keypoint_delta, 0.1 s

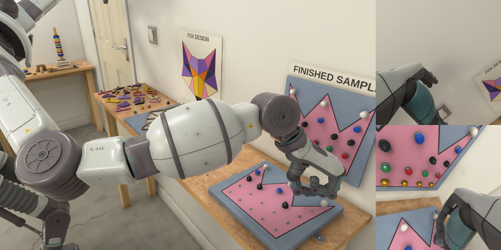R 280 452 487, -2 100 0, 98 2 -21, 0, tips 24 49 133, 28 64 135, 9 55 86. L -285 0 1247, 30 93 19, -83 36 -42, 119, tips 22 14 152, 30 -130 154, 6 -130 154. Base. Camera 1346, -1 46 89, 100 3 0

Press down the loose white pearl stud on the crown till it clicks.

R527500502502500497502500497t501506497i501495497m500500497 L500500500501500500501500500 B500500500
